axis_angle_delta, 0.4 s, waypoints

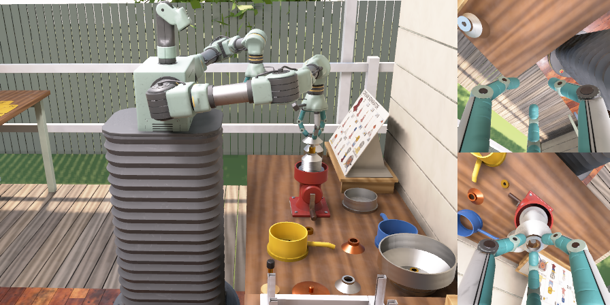R 538 -2 303, 0 0 -100, -11 99 0, 29, tips 0 -23 146, 20 12 146, -19 11 147. L 337 333 349, 0 0 -100, -11 -99 0, 55, tips 0 36 147, 31 -17 147, -31 -18 146. Base. Camera 301 -1629 861, -4 93 -36, 100 4 -1

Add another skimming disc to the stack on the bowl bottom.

right position: 0.0 -0.1 -4.5; gripper: 1.5; thumb: 0.0 0.9 -0.4; index: -1.4 -0.5 -0.6; middle: 1.4 -0.8 -0.7
left position: 0.0 0.0 0.0; gripper: 5.6; thumb: 0.0 0.0 0.0; index: 0.0 0.0 -0.1; middle: 0.0 0.0 0.0
base: 0.0 0.0 0.0
